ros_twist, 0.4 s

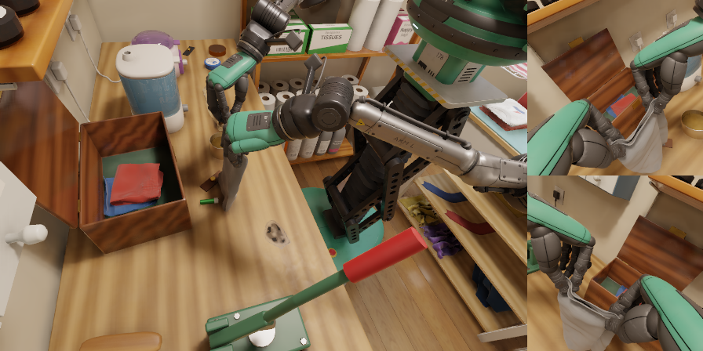R 566 56 231, 6 28 -96, 94 30 14, 0, tips 16 40 125, 21 52 126, 4 49 125, -13 47 121, -28 49 110. L 559 146 231, 5 -28 -96, -95 29 -13, 0, tips 14 -37 126, 20 -51 126, 5 -50 126, -12 -47 122, -27 -49 110. Base. Camera 652 510 614, -24 -58 -78, -96 27 10

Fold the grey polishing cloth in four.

right_twist: {linear: {x: -0.124, y: -0.001, z: -0.081}, angular: {x: -0.01, y: -0.15, z: 0.02}}
right_gripper: {position: 0.000}
right_thumb: {thumb_x: 0.000, thumb_y: 0.000, thumb_z: 0.000}
right_index: {index_x: 0.000, index_y: 0.000, index_z: 0.000}
right_middle: {middle_x: 0.000, middle_y: 0.000, middle_z: 0.000}
right_ring: {ring_x: 0.000, ring_y: 0.000, ring_z: 0.000}
right_little: {little_x: 0.000, little_y: 0.000, little_z: 0.000}
left_twist: {linear: {x: -0.125, y: -0.001, z: -0.083}, angular: {x: 0.01, y: -0.17, z: 0.00}}
left_gripper: {position: 0.000}
left_thumb: {thumb_x: 0.000, thumb_y: 0.000, thumb_z: 0.000}
left_index: {index_x: 0.000, index_y: 0.000, index_z: 0.000}
left_middle: {middle_x: 0.000, middle_y: 0.000, middle_z: 0.000}
left_ring: {ring_x: 0.000, ring_y: 0.000, ring_z: 0.000}
left_little: {little_x: 0.000, little_y: 0.000, little_z: 0.000}
cmd_vel: {linear: {x: 0.000, y: 0.000}, angular: {z: 0.000}}
